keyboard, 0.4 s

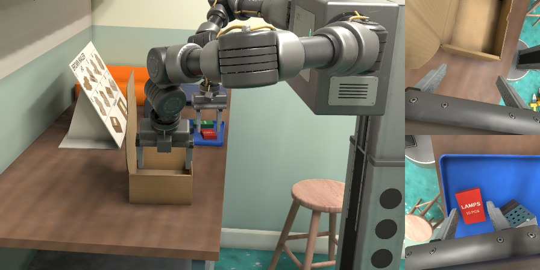R 42 621 1930, 1 100 0, -98 1 -18, 56. L -71 517 1333, -2 90 43, 100 0 4, 100. Base. Camera 653, 1 32 95, 100 -4 0

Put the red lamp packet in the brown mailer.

R> f9
